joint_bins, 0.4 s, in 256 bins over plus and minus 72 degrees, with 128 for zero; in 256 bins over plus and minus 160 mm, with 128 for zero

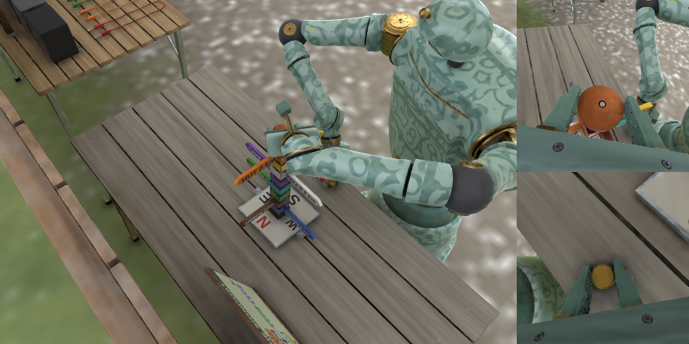R joints 95 40 -120 130 -150 43 18, 366 -47 730, 10 55 -83, 98 -18 0, 27. L joints 139 22 -123 78 -19 68 -96, 559 -12 1091, -15 -81 -56, -98 18 0, 55. Torso joints 205. Base. Camera 843 612 1871, -19 -55 -81, -94 34 -1

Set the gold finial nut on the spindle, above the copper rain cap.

128 128 128 128 128 128 128 0 126 129 128 130 128 126 128 189 128 128 128 128
